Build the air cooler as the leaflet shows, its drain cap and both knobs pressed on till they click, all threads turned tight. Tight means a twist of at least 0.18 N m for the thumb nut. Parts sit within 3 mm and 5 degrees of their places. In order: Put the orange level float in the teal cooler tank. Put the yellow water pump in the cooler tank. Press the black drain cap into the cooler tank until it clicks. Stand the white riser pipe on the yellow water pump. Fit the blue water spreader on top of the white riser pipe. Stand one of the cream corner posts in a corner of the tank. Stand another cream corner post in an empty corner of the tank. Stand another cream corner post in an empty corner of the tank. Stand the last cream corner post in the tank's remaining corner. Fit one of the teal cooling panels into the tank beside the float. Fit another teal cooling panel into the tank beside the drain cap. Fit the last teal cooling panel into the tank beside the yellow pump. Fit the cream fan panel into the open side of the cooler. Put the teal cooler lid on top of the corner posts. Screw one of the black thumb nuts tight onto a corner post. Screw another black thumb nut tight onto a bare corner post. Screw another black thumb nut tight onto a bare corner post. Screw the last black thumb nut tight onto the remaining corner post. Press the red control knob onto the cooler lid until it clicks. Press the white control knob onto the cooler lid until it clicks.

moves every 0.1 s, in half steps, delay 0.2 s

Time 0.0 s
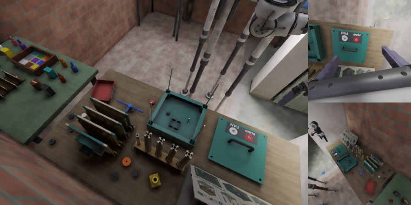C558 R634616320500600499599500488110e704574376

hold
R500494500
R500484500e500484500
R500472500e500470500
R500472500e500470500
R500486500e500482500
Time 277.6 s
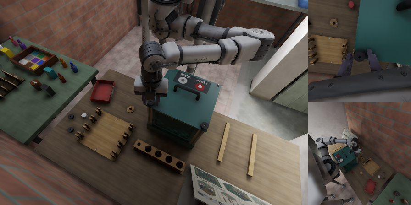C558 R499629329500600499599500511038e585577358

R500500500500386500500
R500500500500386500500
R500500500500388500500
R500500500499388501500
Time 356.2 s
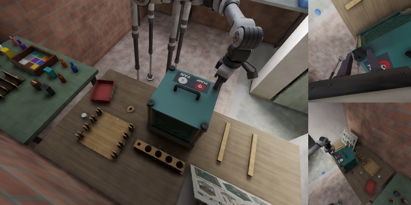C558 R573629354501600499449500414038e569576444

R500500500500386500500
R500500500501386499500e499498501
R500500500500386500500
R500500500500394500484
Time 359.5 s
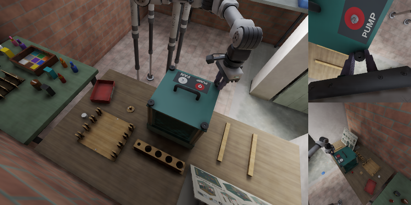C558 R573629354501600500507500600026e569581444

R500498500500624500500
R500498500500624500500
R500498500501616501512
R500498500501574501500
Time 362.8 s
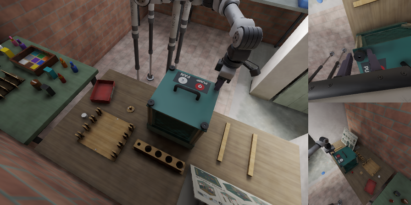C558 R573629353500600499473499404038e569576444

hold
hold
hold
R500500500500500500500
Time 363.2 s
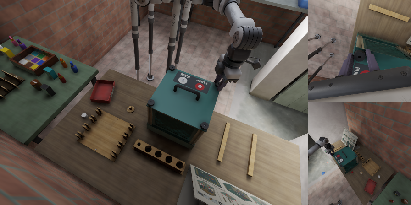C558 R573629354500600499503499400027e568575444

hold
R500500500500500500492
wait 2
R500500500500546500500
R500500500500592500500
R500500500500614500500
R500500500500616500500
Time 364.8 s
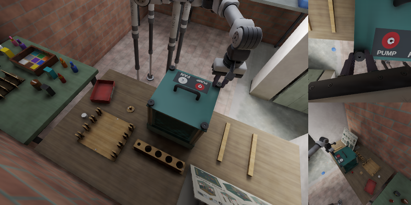C558 R573629354501600499407501536026e569579444

R499498499501616501500
R499498499501616501500
R499498499501616501500
R497498500501616501500
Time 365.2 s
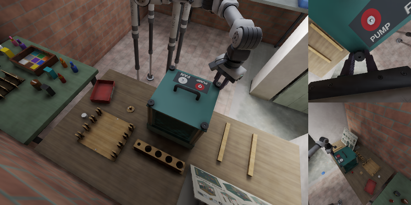C558 R573629354501600499464501593026e569580444

R497498500501616501500
R497498500501616501500
R499498501501616501500
R499498501501616501500
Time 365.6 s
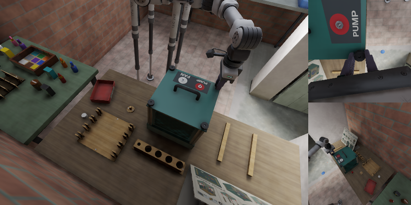C558 R573629354501600499545500589026e569581444

R500500500500496500500
hold
R500500500
hold
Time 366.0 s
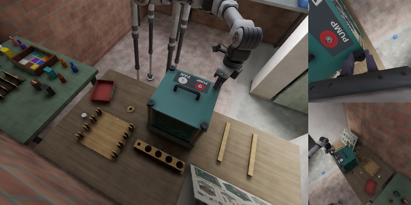C558 R573629354501600499561500579026e569581444

hold
R500500500500544500500
R500500500500582500504
R500500500500568500500
R500500500500530500490
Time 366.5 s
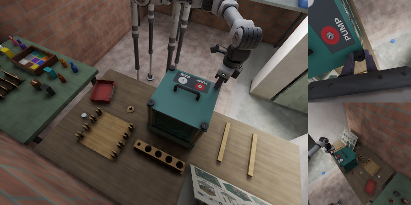C558 R573629354501600499574500567027e569581444

R500500500500508500490
hold
hold
hold
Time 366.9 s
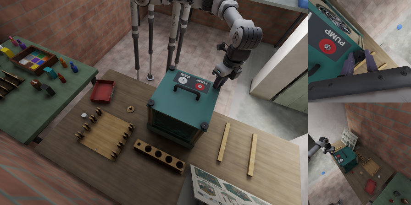C558 R573629353501600499586500550027e569581444

hold
R500500500500522500500
R500500500500540500500
R500500500500534500500
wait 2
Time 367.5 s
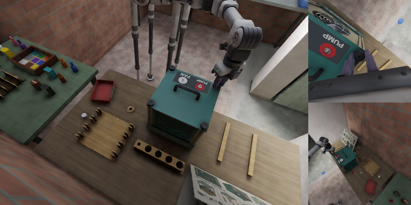C558 R573629353501600499594500533026e569582444

R500500500500502500500
R500500500500502500504
R500500500500504500500
R500500500500522500500
R500500500500538500500
R500500500500530500500
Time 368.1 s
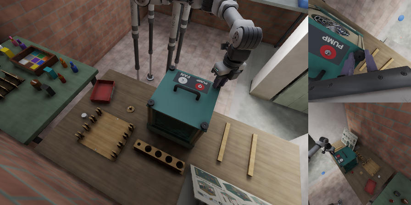C558 R573629353501600499596500528026e569582444

hold
hold
R500500500500502500504
hold
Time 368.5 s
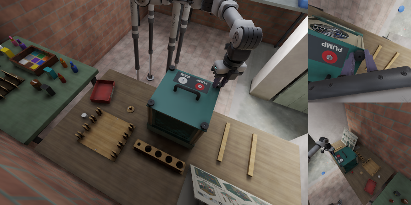C558 R573629353501600499599499515025e569582444

hold
R500500500500500500513
hold
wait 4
R500500500500492500500
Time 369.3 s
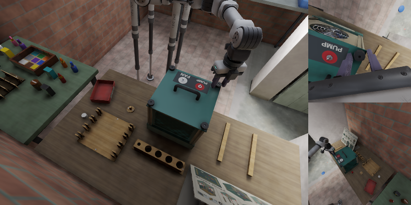C558 R573629353501600499599499515038e569582444

R499500501500452500500
R499498501500408500500
R500498500500384500500
R500498500500378500500
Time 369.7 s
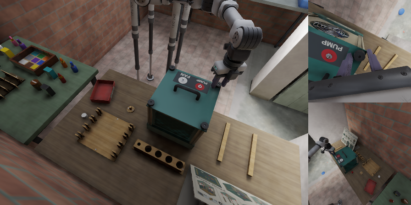C558 R573629354501600499593500537038e569581444

R500500500500378500500
R501500501500380500500
R501500501500380500500
R500500500500378500500
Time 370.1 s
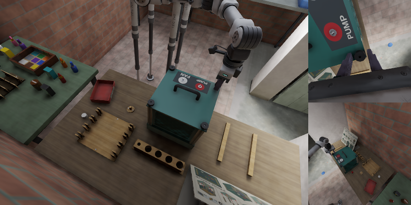C558 R573629354501600499532500595038e569580444

R500500500500378500500e500500500
R500500500500378500500
R500500500500380500500
R500500500500388500483
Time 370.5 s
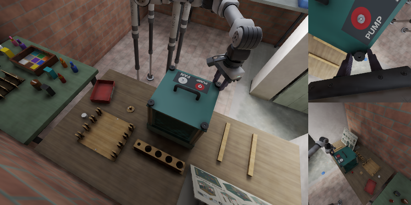C558 R573629354501600499448501586038e569579444

R500500500500426500500
R500500500500470500500
hold
hold
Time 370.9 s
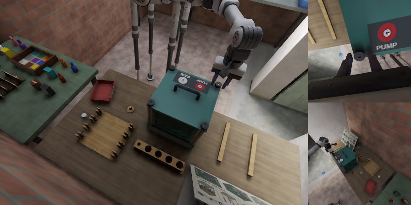C558 R573629354501600500407501537028e569578444

hold
R500500500500500500492
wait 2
R500500500500548500500
R500500500500596500500
R499500499500620500500
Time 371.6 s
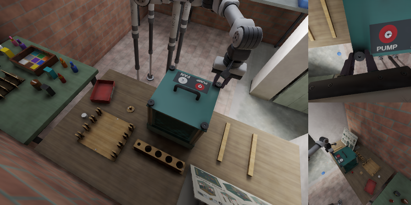C558 R573629354501600500412501547027e569578444

R500500500500616500500
R500500500500472500490
R501500501500424500490
R501500501500444500490
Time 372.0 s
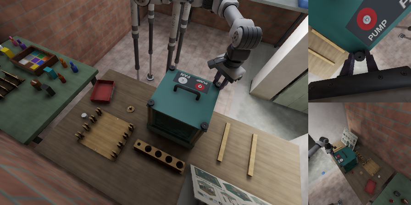C558 R573629354501600499448501585028e569579444

hold
hold
R500500500500546500494
R500500500500582500500
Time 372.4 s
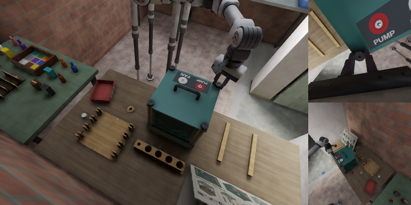C558 R573629354501600499428501570025e569579444

R500500500500568500500
hold
hold
hold
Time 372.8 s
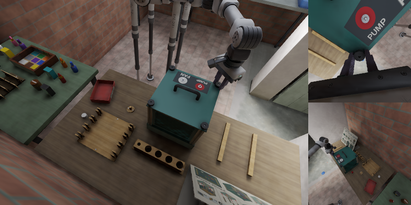C558 R573629354501600499460501592027e569579444

hold
hold
R500500500500504500511
hold
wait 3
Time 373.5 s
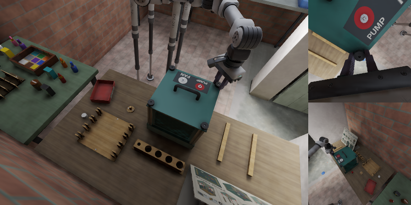C558 R573629354501600499461501592032e569579444

R500500500500500500500
R500490500
R500470500500502500500
R499446501499510501500
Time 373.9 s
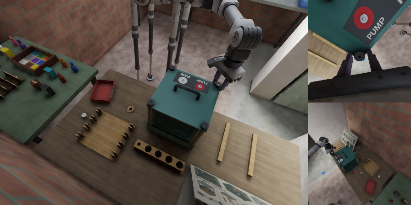C558 R573628354501600499462501592038e569579444

R496428501500520500500
R486430502499528499508
R467448506497530497500
R446474512496530493500
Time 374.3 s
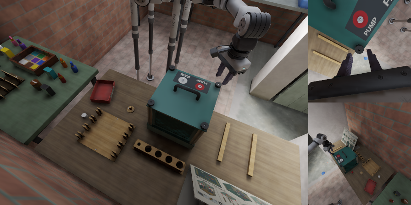C558 R572615354501600498474502597038e568573444

R426494517496532490500
R411504519495534488500
R403508518493536487500
R401508520493536487500
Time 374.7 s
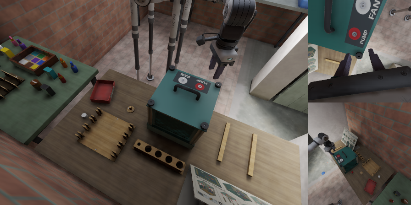C558 R557613357507600494497506600046e569570448

R400508521495536488500
R400506521496536487500
R400506518496534484500
R400512518496534484500
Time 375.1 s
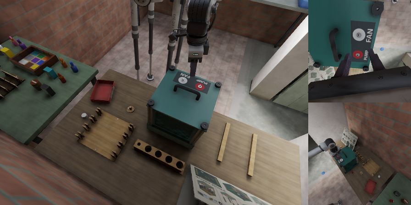C558 R536614361515598487524509597046e568568449

R401520520499534484500
R404534520499534484500
R411552519499532484500e475508452
R424574515501526486500e478524449
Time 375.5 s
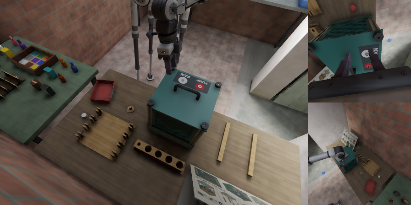C558 R516618365523595481548506588046e564565442

R440592512500520489500e481532452
R461604508500514494500
R478610506500508497500
R491614502
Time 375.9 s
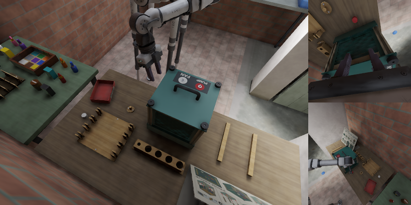C558 R503637367528593477561501579046e560571432

R496616501
R500612500
R500606500e494566484
R500590500
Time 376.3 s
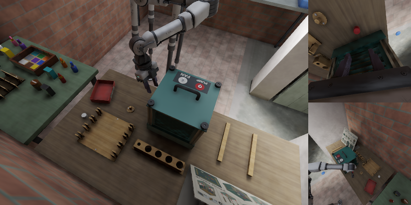C558 R502661367528593477562500578046e559582427

R499568501
R500540500
hold
hold
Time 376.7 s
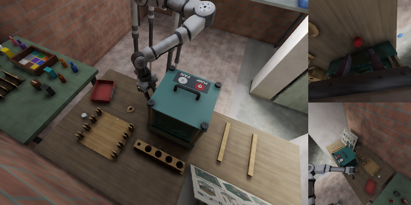C558 R502676367528593477562500578046e558591426

hold
R500500500
R500502500
R500512500
R500524500
R500538497
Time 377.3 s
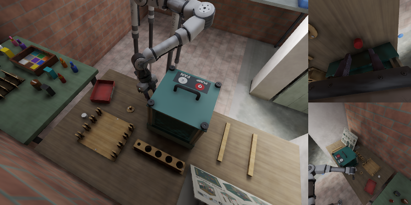C558 R502676367528593477562501578046e558592425

R500544497
R501540499
R500528500
R500516500
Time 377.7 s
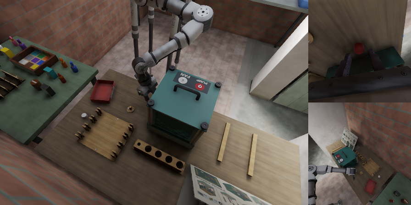C558 R502684367528593477562500578046e557596424

R500508500500500500469
hold
hold
hold
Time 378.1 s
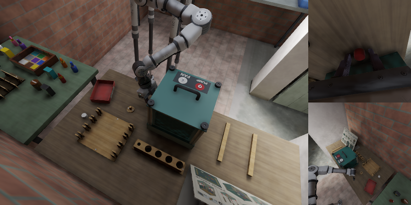C558 R502687367528593477562500578046e557598424

hold
hold
hold
hold
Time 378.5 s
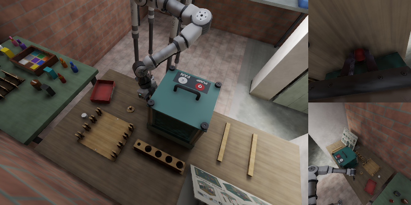C558 R502687367528593477562500578027e557598424

hold
R500482500
R500458500e505484506
R500430500
R500410500
R500396500
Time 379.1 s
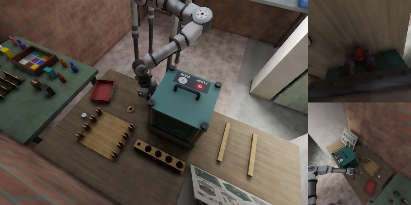C558 R502682367528593477562500578027e558594425

R500392500
R501390501e508444517
R501390501
R504390499
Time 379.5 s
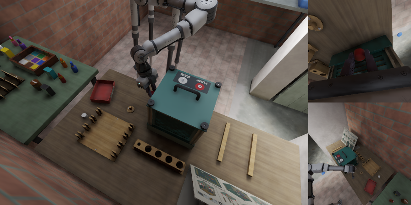C558 R502657367528593477562501578027e560581428

R507390496
R523394493
R540400488500498500500
R560412483500496500500
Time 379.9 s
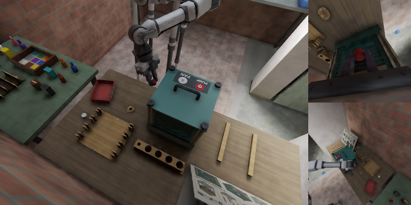C558 R503637367528593477562501578027e560569433

R576428476500496500500
R590446471500496500500e520494539
R599462469500496500500
R605476469499494499500
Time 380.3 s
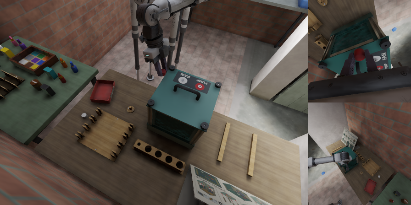C558 R516619363528593478561501580027e564563442

R606482468499494499500
R602488469
R595496470500496500500
R575514478499496499500
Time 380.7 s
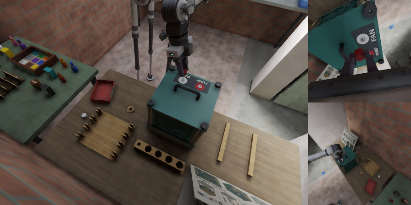C558 R538614357529593479558501582027e567564448

R553532484
R527544491
R510542496
R501526499
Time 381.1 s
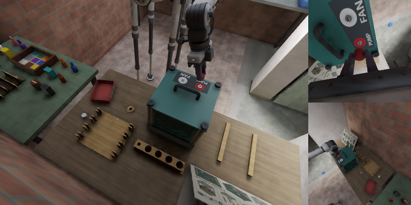C558 R553618352530593479556501583027e569568449

hold
hold
hold
hold
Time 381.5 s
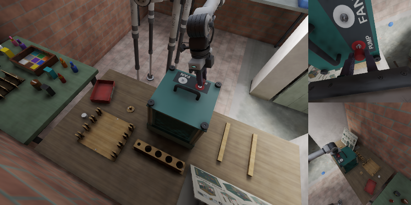C558 R553622352530593479556501583027e569570449

hold
R500504500
R500508500
R500512500
R500512500
R500512500
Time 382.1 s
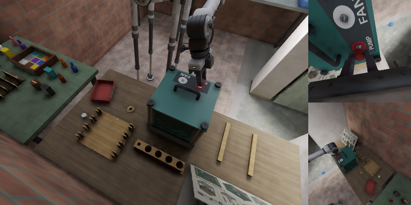C558 R553624352530593479556501583027e569570449

R500512500
R500512500
R500512500
R500514500501500501500
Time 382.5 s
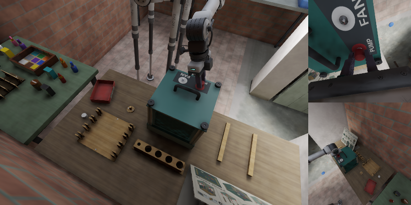C558 R553626352530593479556501583027e569571449

R500512500
R500512500
R500516500
R500520500
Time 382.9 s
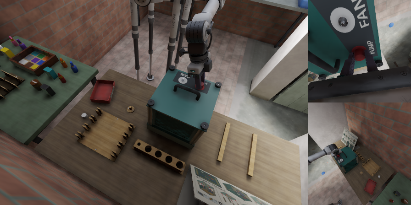C558 R553628352530593479556501583027e570572449

R500522500
R500526500
R500528500
R499530501
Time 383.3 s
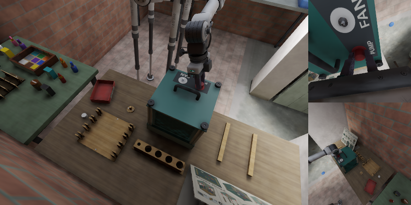C558 R553628352530593478556501583027e570572449

R499532501
R500504497500500500500
R499504499503500503500
hold
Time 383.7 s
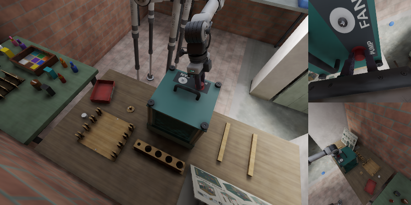C558 R553628352531592478556501583027e570572449

hold
R499504499500500500500
hold
R500500500
hold
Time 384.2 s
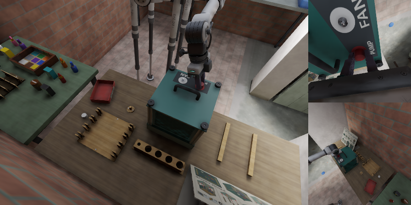C558 R553628352530593479556501583027e569572449

hold
hold
hold
R500500500500500500513
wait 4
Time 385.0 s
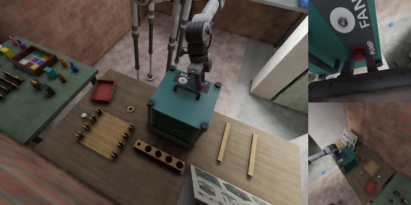C558 R553628352530593479556501583040e570572449

hold
R500492500
R499474499
R500446500
R500418500
